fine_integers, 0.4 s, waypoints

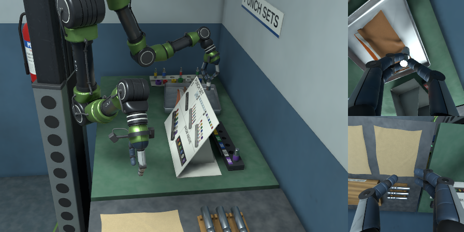R 307 -477 1098, 0 0 -100, -37 93 0, 34, tips 0 -26 146, 12 25 147, -12 25 147. L 540 455 982, 0 0 -100, 89 -46 0, 6, tips 0 11 145, 12 -13 146, -12 -13 147. Base. Camera 453 -1310 1798, -5 85 -52, 100 8 4
30653,-47749,109766,5945,-30815,46,3402,0,-2600,14554,1151,2498,14655,-1152,2527,14652,54041,45520,98212,-26785,-16361,34,648,0,1101,14482,1152,-1253,14595,-1151,-1260,14685,0,0,0

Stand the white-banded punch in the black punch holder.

30645,-47789,109748,5945,-30815,37,3433,0,-2618,14580,1152,2532,14678,-1151,2556,14672,58624,29681,97733,-29755,-10102,28,0,0,-349,13833,1151,-12,14047,-1152,276,14034,-8,6,0
